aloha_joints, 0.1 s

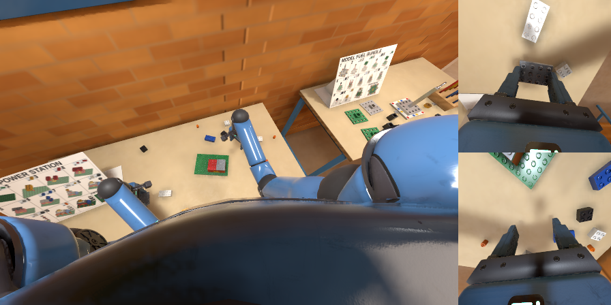R joints -9 11 95 0 -106 66, 498 -151 823, 0 1 -100, 84 54 0, 70. L joints 35 -13 120 0 -107 56, 299 371 815, -1 1 -100, -100 -3 1, 56. Torso joints 678. Base. Camera 90 -13 1582, 42 -9 -90, -22 -98 0
[0.611, -0.227, 2.097, -0.008, -1.871, 0.985, 0.60, -0.149, 0.198, 1.657, 0.007, -1.855, 1.146, 0.75, 0.678, 0.000, 0.000, 0.000]

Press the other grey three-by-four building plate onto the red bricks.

[0.392, -0.212, 2.102, 0.004, -1.890, 1.165, 0.50, -0.058, 0.273, 1.530, -0.004, -1.799, 0.756, 0.75, 0.678, 0.000, 0.000, 0.000]
